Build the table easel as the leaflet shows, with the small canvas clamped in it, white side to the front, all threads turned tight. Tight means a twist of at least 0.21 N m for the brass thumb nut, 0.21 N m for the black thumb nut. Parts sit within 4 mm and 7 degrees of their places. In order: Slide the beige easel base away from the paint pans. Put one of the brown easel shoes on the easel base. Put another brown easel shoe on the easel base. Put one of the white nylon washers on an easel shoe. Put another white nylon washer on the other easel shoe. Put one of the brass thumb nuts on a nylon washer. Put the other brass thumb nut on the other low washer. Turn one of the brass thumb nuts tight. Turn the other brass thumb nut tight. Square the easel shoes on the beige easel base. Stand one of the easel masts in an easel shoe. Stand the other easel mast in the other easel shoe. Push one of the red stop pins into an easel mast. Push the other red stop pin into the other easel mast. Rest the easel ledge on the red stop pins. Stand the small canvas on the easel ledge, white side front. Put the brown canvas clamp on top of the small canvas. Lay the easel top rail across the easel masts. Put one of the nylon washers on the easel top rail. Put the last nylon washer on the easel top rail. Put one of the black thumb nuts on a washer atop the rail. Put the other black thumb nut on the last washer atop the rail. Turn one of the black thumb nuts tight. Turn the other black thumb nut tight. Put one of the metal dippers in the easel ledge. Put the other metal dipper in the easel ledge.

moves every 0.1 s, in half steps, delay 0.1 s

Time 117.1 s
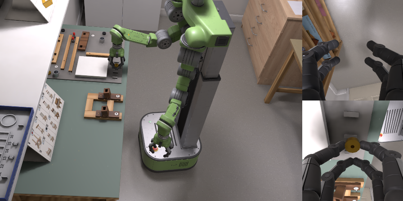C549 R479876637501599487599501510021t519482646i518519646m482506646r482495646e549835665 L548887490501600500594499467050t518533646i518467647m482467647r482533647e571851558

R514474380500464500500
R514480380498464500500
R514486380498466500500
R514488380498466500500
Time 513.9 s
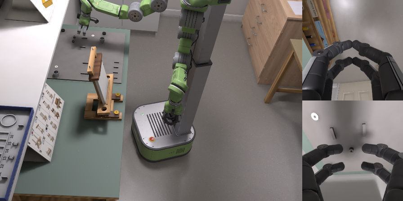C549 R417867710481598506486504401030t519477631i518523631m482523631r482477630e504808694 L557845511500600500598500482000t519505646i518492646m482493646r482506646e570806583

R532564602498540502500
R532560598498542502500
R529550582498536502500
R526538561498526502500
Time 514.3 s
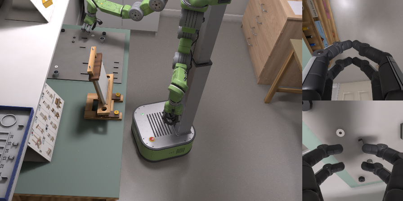C549 R423880731482598509458501409030t519477631i518523631m482523631r482477630e507811701 L557845511500600500598500482000t519505646i518492646m482493646r482506646e570806583

R515520532500514502500
hold
Li500504498
hold
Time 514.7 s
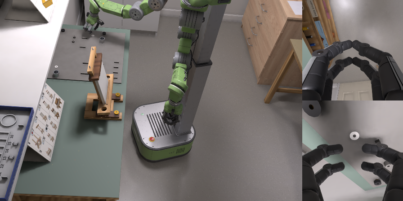C549 R425884737482598510450500413030t519477631i518523631m482523631r482477630e508812703 L557845511500600500598500482000t519505646i518492646m482493646r482506646e570806583

hold
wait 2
R500500498
hold
R502498498
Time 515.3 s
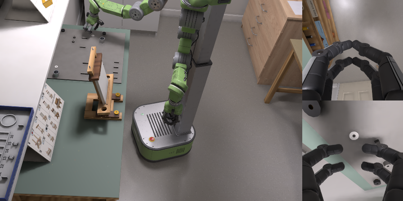C549 R425884737482598510450500413030t519477631i518523631m482523631r482477630e508812703 L557845511500600500598500482000t519506646i518493646m482493646r482506646e570806583

Li500503499
hold
R502508500
R502530498
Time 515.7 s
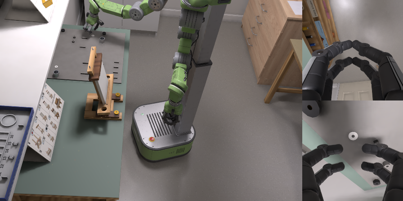C549 R425884737482598510450500413030t519477631i518523631m482523631r482477630e508812703 L557845511500600500598500482000t519506646i518492646m482493646r482506646e570806583

R499546496500502500500
R500546498
R502532500500500502500
R504516499
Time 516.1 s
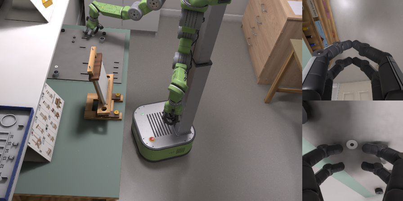C549 R425893736482598510450500414030t519477631i518523631m482523631r482477630e506812703 L557845511500600500598500482000t519505646i518492646m482493646r482506646e570806583

hold
hold
Rt500502500i500498500m500498500r500502500
Rt500505500i500495500m500495500r500505500 Lm500503498r500497498
hold
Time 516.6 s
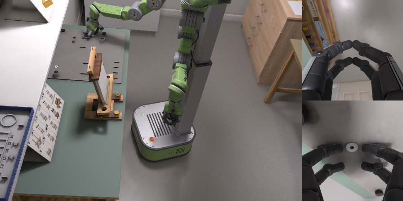C549 R425894736481598511450500414029t519478631i518523630m482523630r482477630e506813703 L557845511500600500598500482000t519505646i518492646m482493646r482506646e570806583

Ri500495500m500495500r500505500
R502500500t500502500i500496500m500495500r500505500 Lm500503499r500497499
Ri500496500m500495500r500505500
Rt500502500i500496500m500495500r500505500
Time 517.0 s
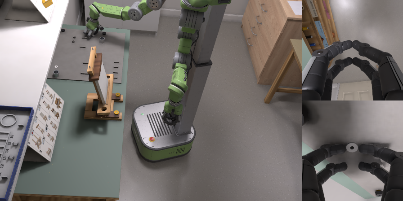C549 R425894736482598511450500413019t519482630i518517630m482517630r482483630e506813703 L557845511500600500598500482000t519505646i518492646m482493645r482506645e570806583

Rt500503500i500496500m500495500r500505500
Rt500503501i500496501m500495500r500505500
Rt500499501i500501501m500495500r500505500
Rm500495500r500505500
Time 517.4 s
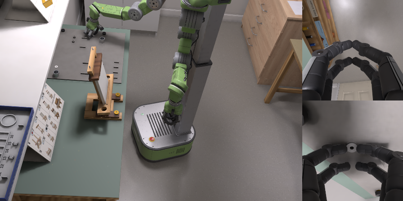C549 R425894736482598511450500413014t519484630i518514630m482512631r482488630e506813703 L557845511500600500598500482000t519505646i518492646m482493646r482506646e570806583

Rm500495500r500505500
Rt500501500i500499500m500498500r500502500
Rt500503499i500496498m500497498r500502498
Rt500505499i500493498m500496497r500504497
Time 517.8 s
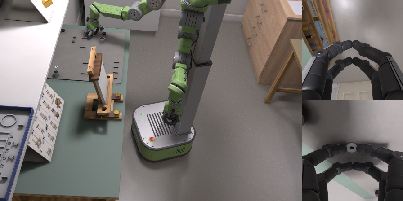C549 R425894736482598511450500413014t519484630i518514630m482507631r482493631e506813703 L557845511500600500598500482000t519505646i518492646m482493646r482506646e570806583

Lm500504499r500496499
Rm500496498r500504498
Ri500493497
Rt500505498
hold
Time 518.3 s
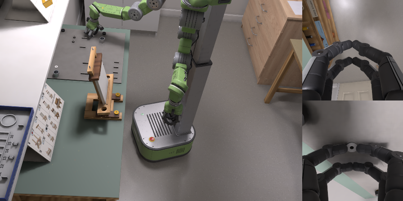C549 R425894736482598511450500413013t519485631i518514631m482506630r482494630e506813703 L557845511500600500598500482000t519505646i518492646m482493646r482506646e570806583

R502494502
R502484502
R500476502t500504498i500494497m500497498
R500472500t500503498i500496498m500498499r500502499
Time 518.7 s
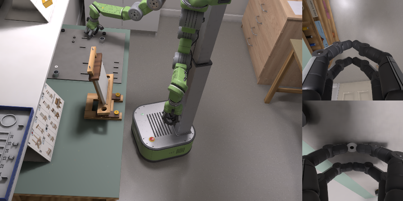C549 R425893736482598510450500413012t519485631i518514631m482506630r482494630e507813703 L557845511500600500598500482000t519505646i518492646m482493646r482506646e570806583

R503470493
R502462486
R505446465i500495498
R506428438
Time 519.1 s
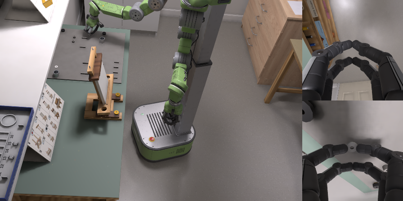C549 R425887735481598511450500413012t519485631i518514631m482506630r482494630e508813702 L557845511500600500598500482000t519505646i518492646m482493646r482506646e570806583

R509418418
R510414407
R511416401i500494497r500503499
R510418399t500504498m500497499 Lt500497499
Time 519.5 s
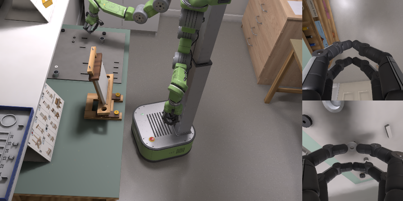C549 R427870719481598511450500413012t519485631i518514631m482506630r482494630e514813696 L557845511500600500598500482000t519505646i518492646m482493646r482506646e570806583

R512422399m500496498r500504498
R512422397i500493497
R512424395
R510424395
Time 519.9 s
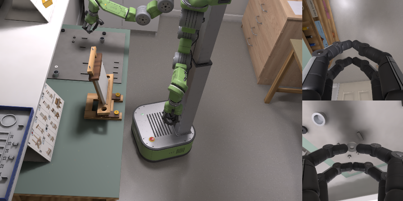C549 R429854698481598511450500413012t519485631i518514631m482506630r482494630e516810690 L557845511500600500598500482000t519505646i518492646m482493646r482506646e570806583

R512426395i500493496
R512426393
R512426393498496498500
R512428393499494496500
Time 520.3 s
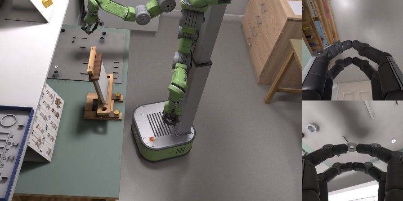C549 R431838675481598511450500413012t519485631i518513631m482506630r482494630e513805683 L557845511500600500598500482000t519505646i518492646m482493646r482506646e570806583

R512428393499492494500
R512428393499490494500 Lt500498499
R512430395497488494500i500494497m500497498r500503498
R513430393497486494500i500495497
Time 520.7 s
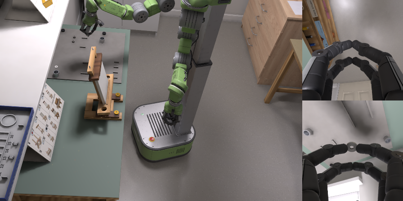C549 R433823653484598510455502411012t519485631i518513631m482506630r482494630e508794674 L557845511500600500598500482000t519505646i518492646m482493646r482506646e570806583

R514430395499484494500t500503498i500496498m500498499r500502499
R513430393499482492500
R513432393497480492500
R514436395497480492500
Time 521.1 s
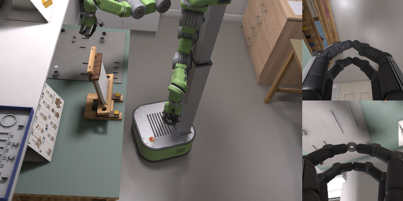C549 R436809629487599508465503406012t519485631i518513631m482506630r482494630e502779663 L557845511500600500598500482000t519505646i518492646m482493646r482506646e570806583

R515438392497480492500
R515438390494476491500i500495497
R517442390494474491500t499504497i500494497m500497498r500503498 Lr500497498
R517450392494472491500m500496498r500504498
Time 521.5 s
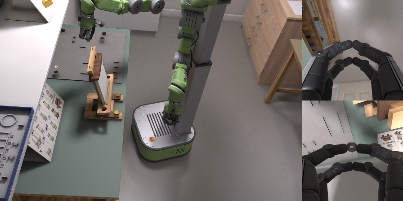C549 R439796606493600505480504402012t519485631i518513631m482506630r482494630e497763650 L557845511500600500598500482000t519505646i518492646m482493646r482506646e570806583

R516470410493470491500
R514490437493472491500
R509502468495484495500
R505502491496494499500
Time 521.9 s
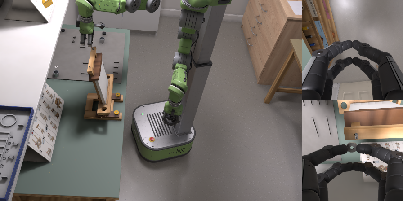C549 R443789586499600502501502400012t518485631i518513631m482506630r482494630e493753638 L557845510500600500598500482000t519505646i518492646m482493646r482506646e570806583

Rm500497498r500503498
Rt501503499i500496498m500498499r500502499
R501498504500500500500
hold
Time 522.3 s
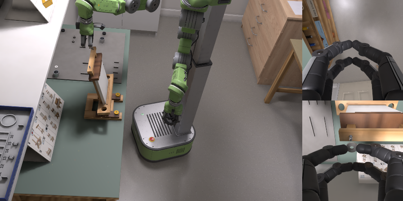C549 R443789584500600500503500400012t518485631i518513631m482506630r482494630e493754637 L557845511500600500598500482000t519505646i518492646m482493646r482507646e570806583

R503506504t500503498
R507520505499502496500
R509526507497502494500e499516506
hold
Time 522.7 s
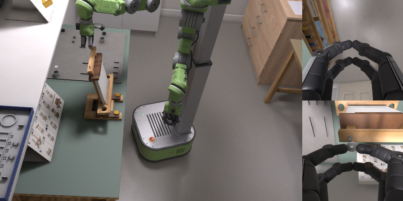C549 R443791584501600500503500400012t519485631i518514631m482506630r482494630e493755637 L557845511500600500598500482000t519505646i518492646m482493646r482507646e570806583

R503502506
hold
hold
hold
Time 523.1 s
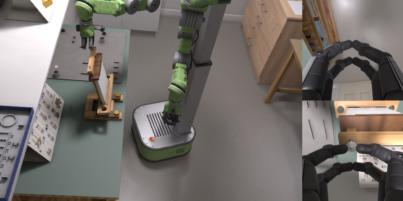C549 R444793585503600499503499400012t519485631i518514631m482506630r482494630e493756638 L557845511500600500598500482000t519505646i518492646m482493646r482507646e570806583

hold
R503498506
hold
hold
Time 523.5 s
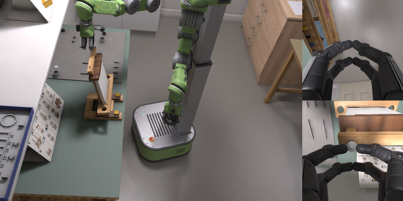C549 R444793585503600499503499400012t519485631i518514631m482506630r482494630e493756638 L557845511500600500598500482000t519505646i518492646m482493646r482507646e570806583

hold
hold
R503504504498500502500
R505510505499502504500 Lr500496499
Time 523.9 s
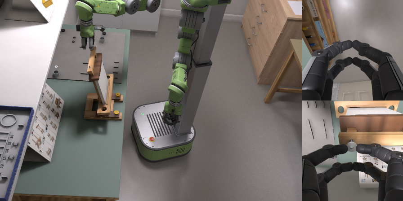C549 R444793585502600499503499400012t519485631i518514631m482506630r482494630e493756638 L557845511500600500598500482000t519505646i518492646m482493646r482507646e570806583

R507512505499502504500e509514503
R505508503e506506501
R505512503e502506500
R505514503e502508500
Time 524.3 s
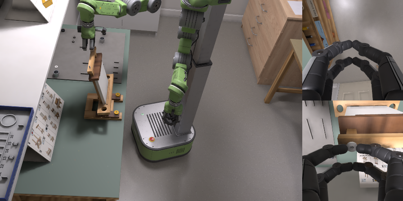C549 R445796585500600498502498400012t519485631i518514631m482506630r482494630e494759639 L557845511500600500598500482000t519505646i518492646m482493646r482506646e570805583

R505510503e502504502
Re500500498
hold
hold
Rt500501500i500498499m500499500r500501500
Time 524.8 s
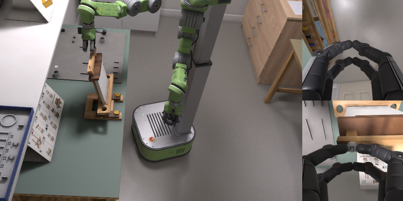C549 R445798585500600498502498400012t519485631i518514631m482506630r482494630e495760640 L557845511500600500598500482000t519505646i518492646m482493646r482506646e570805583

Rt500500501i500499500m500499500r500501500
Rt500499500i500501500m500501500r500499500
Rt500498500i500502500m500502500r500498500
Rt500497499i500503500m500503499r500497499
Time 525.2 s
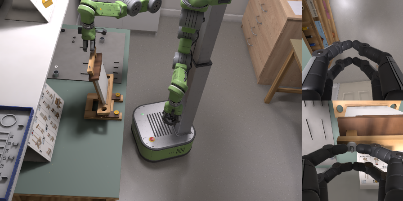C549 R445798585500600498502498400013t519485632i518513631m482507631r482493630e495760640 L557845511500600500598500482000t519505646i518492646m482493646r482506646e570805583

Rt500493500i500508500m500512500r500489500 Lm500503498
Rt500492499i500510499m500515500r500486500
Rt500495500i500507499
hold
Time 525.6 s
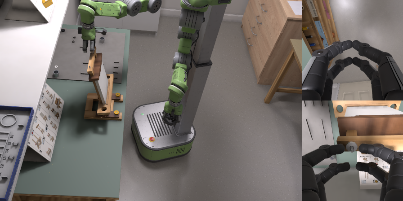C549 R445798585500600498502498400025t519478631i518520631m482516630r482485630e495760640 L557845511500600500598500482000t519505646i518492646m482493646r482506646e570805583

Rr500496500
hold
hold
R501490504
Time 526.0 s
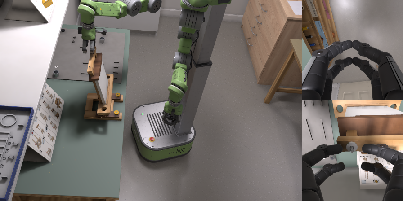C549 R445798585500600498502498400031t519477631i518523630m482523630r482477630e495760640 L557845511500600500598500482000t519505646i518492646m482493646r482506646e570805583

R496476503
R494464503
R495462505
R497470505
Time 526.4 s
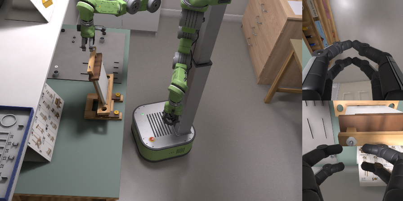C549 R444793585500600498502498400031t519477631i518523630m482523630r482477630e494757639 L557845511500600500598500482000t519505646i518492646m482493646r482506646e570805583

hold
R501496504
hold
hold
R504494526502506502500
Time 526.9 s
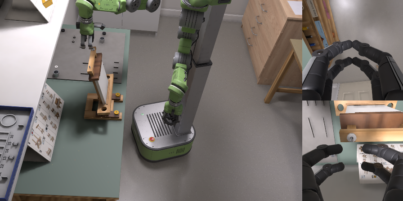C549 R443790585500600498502498400031t519477631i518523630m482523630r482477630e494753639 L557845511500600500598500482000t519505646i518492646m482493646r482506646e570805583

R504492554505514503500
R503504587505518503500
R503524611507522503500
R501538621509522505500
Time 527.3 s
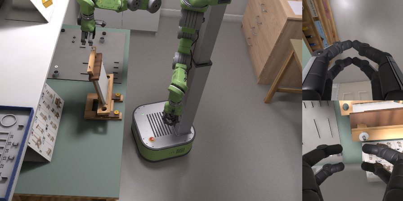C549 R443790594498600500494500400031t519477631i518523630m482523630r482477630e496754645 L557845510500600500598500482000t519505646i518492646m482493646r482506646e570805583

R499544622509522505500
R495548620507520505500
R492552619507520505500
R490554617509520505500e525544557
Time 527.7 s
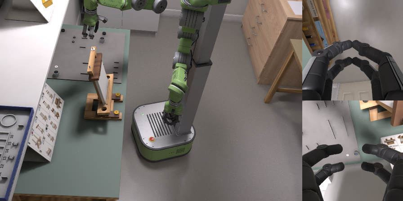C549 R443798619495600505478504402031t519477631i518523630m482523630r482477630e503764660 L557845511500600500598500482000t519505646i518492646m482493646r482506646e570805583

R488554617509520505500e522548551 Le500500500
R484554616507518505500
R482554614505518505500
R480556615505518505500
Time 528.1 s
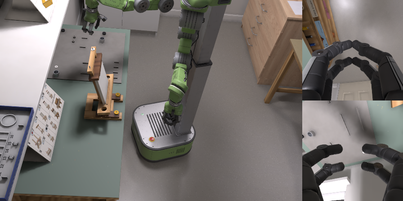C549 R440810643492599510465507407031t519477631i518523630m482523630r482477630e508775671 L557845511500600500598500482000t519505646i518492646m482493646r482506646e570805583

R475558613507518505500
R473558610507518505500e503542534
R470556606505518507500
R466556607505518507500
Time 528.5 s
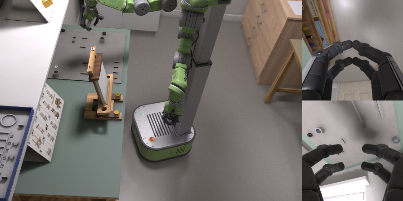C549 R434822667490598515453509412031t519477631i518523630m482523630r482477630e510785679 L557845511500600500598500482000t519505646i518492646m482493646r482506646e570805583

R464556607505518507500
R460558606506518509500
R456558604506516509500
R453556601506516509500
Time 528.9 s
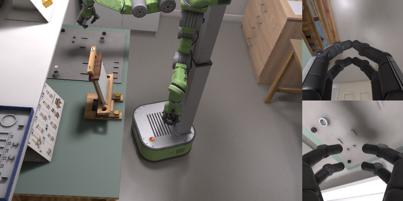C549 R426834689488597519441509420031t519477631i518523630m482523630r482477630e508794686 L557845511500600500598500482000t519505646i518492646m482493646r482506646e570806583

R453556599504516510500
R451558599504518510500
R447558599506518511500
R446558596506518511500e458498531
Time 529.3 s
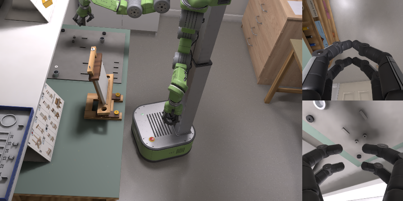C549 R416847710486596523431507428031t519477631i518523630m482523630r482477630e501799692 L557845511500600500598500482000t519505646i518492646m482493646r482506646e570806583

R444558592504518512500
R443560590504518512500
R445558586504518514500
R454550570504516512500
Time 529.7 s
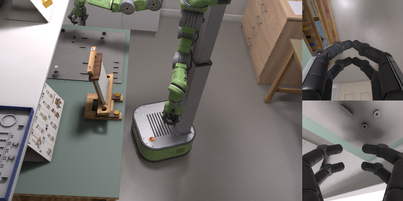C549 R404859730483594528422505438031t519477631i518523630m482523630r482477630e491798699 L557845511500600500598500482000t519505646i518492646m482493646r482506646e570805583

R467538550502512510500
R484520525501506508500
hold
R502496498
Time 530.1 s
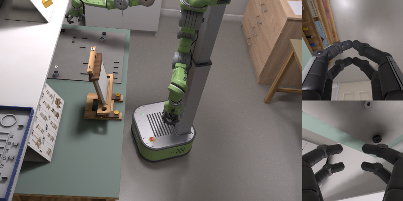C549 R396868741480593531416501446031t519477631i518523630m482523630r482477630e483795704 L557845511500600500598500482000t519505646i518492646m482493646r482506646e570805583

hold
Lm500504499
hold
R500500498
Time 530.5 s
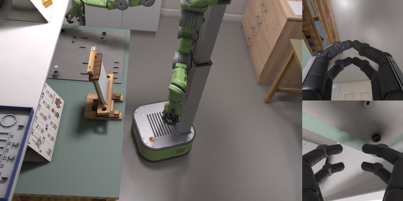C549 R396868741479593532416500445031t519477631i518523630m482523630r482477630e483795704 L557845511500600500598500482000t519505646i518492646m482493646r482506646e570805583

hold
R502498498
hold
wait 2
R502504500 L502504500
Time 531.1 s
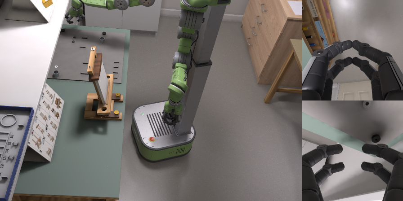C549 R396868741479593532416500445031t519477631i518523630m482523630r482477630e483795704 L557845511500600500598500482000t519505646i518492646m482493646r482506646e570805583

R502516500e496512501 L502518500e500520498
R502532500e496530501 L502534500e500538498
R502546500e496546501 L502548502e500548500
R500548500e496548501 L502550500e500550500
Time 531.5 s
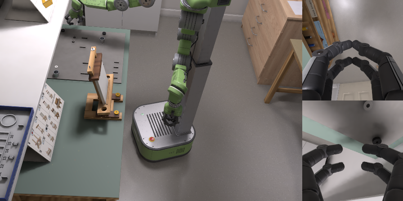C549 R396872741479593532416500445031t519477631i518523630m482523630r482477630e483798704 L557849511500600500598500482000t519505646i518492646m482493646r482506646e570809583

R500544500e498546500 L502546500e500546500
R502534500e500540498 L502536500e500538498
R504516499e500522500
Re498506500
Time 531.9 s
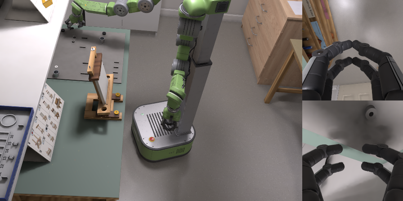C549 R396882741479593532416500445031t519477631i518523630m482523630r482477630e482808704 L557859511500600500598500482000t519505646i518492646m482493646r482506646e570819583

L502500500
hold
hold
hold
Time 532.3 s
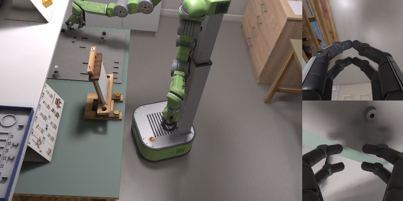C549 R396882741479593532416500445031t519477631i518523630m482523630r482477630e483809704 L557859511500600500598500482000t519505646i518492646m482493646r482506646e570820583

B500500506
B500500519
R502498500 B500501535
B499501549
B499502560
